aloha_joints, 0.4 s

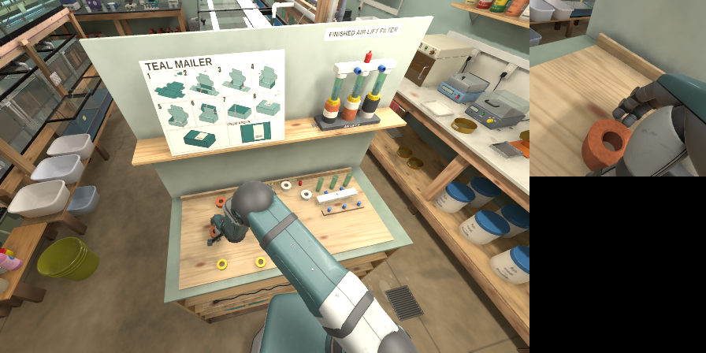R joints -55 69 96 -30 26, 384 512 914, -11 30 -95, 82 57 8, 69, tips 15 5 125, 21 89 126, 4 88 125. Torso joints 860. Base. Head 14 49. Camera 16 192 1808, 63 15 -76, 23 -97 0
[-0.960, 1.201, 1.683, -0.527, 0.450, 0.71, 0.015, 0.005, 0.125, 0.021, 0.089, 0.126, 0.004, 0.088, 0.125, 0.860, 0.000, 0.000, 0.000, 0.236, 0.864]

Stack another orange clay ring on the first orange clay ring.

[-0.960, 1.210, 1.677, -0.533, 0.450, 0.68, 0.015, 0.010, 0.125, 0.021, 0.083, 0.126, 0.004, 0.082, 0.125, 0.860, 0.000, 0.000, 0.000, 0.236, 0.864]
